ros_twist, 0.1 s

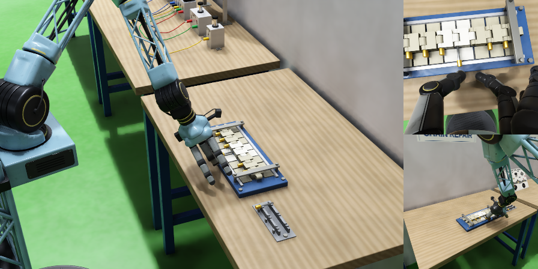R 606 -179 51, 43 -15 -89, -35 -94 -1, 20, tips 0 -23 176, 30 124 157, 0 21 178, -30 124 157. Base. Camera -204 -1475 1138, 43 72 -55, 85 -52 -2

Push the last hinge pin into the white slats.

twist: {linear: {x: 0.043, y: -0.007, z: 0.001}, angular: {x: 0.00, y: 0.00, z: 0.00}}
gripper: {position: 0.020}
thumb: {thumb_x: 0.000, thumb_y: 0.000, thumb_z: 0.000}
index: {index_x: 0.000, index_y: 0.000, index_z: 0.000}
middle: {middle_x: 0.000, middle_y: 0.000, middle_z: 0.000}
ring: {ring_x: 0.000, ring_y: 0.000, ring_z: 0.000}
cmd_vel: {linear: {x: 0.000, y: 0.000}, angular: {z: 0.00}}
